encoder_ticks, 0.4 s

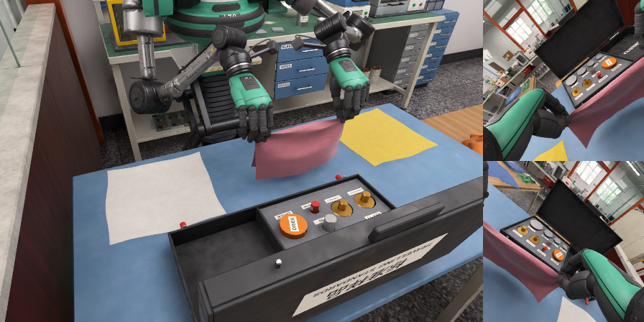R joints 26 12 -28 122 -1 -94 29, 495 -84 161, 15 0 -99, 99 3 14, 0, tips 15 47 121, 21 59 125, 4 57 124, -12 53 122, -27 56 109. L joints 44 50 -47 125 28 -79 53, 499 144 161, 16 -2 -99, -98 8 -16, 0, tips 17 -45 122, 18 -59 126, 5 -52 123, -12 -50 122, -27 -52 110. Torso joints 280. Base. Camera 1025 -368 546, -72 33 -61, 41 91 1
2341,2188,1724,3435,2036,976,2382,0,15,47,121,21,59,125,4,57,124,-12,53,122,-27,56,109,2553,2613,1515,3470,2366,1154,2652,0,17,-45,122,18,-59,126,5,-52,123,-12,-50,122,-27,-52,110,280,0,0,2048

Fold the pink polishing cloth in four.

2345,2187,1726,3429,2036,980,2381,0,19,70,108,20,41,118,4,50,121,-12,53,122,-27,56,109,2557,2608,1515,3463,2364,1156,2649,0,19,-70,109,20,-37,117,5,-47,121,-12,-50,122,-27,-52,110,280,0,0,2048
